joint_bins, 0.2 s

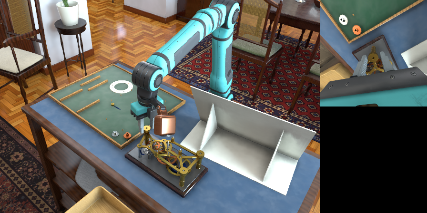R joints 1 11 90 0 78 -70, 773 -17 104, 1 0 -100, -93 37 -1, 38. Base. Camera 1415 454 820, -66 -43 -61, -56 83 3

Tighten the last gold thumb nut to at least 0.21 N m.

128 128 128 128 127 67 89 128 128 128
